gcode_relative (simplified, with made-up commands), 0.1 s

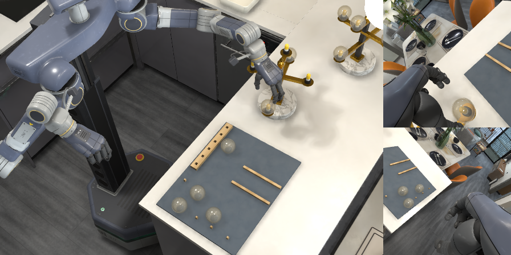R 342 -372 411, 0 0 -100, 99 15 0, 24, tips 15 20 125, 15 74 126, 6 44 75, -10 40 66, -21 40 59. L 646 197 249, 0 -2 -100, -95 30 -1, 75, tips 14 -2 125, 24 -92 125, 6 -91 126, -10 -40 66, -22 -39 59. Base. Camera 1058 -888 1614, -34 49 -80, 87 49 -8

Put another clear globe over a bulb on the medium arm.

T2 G91 G1 X-8.1 Y-12.0 Z-9.7 A-1.2 B0.4 C0.9 S75.6
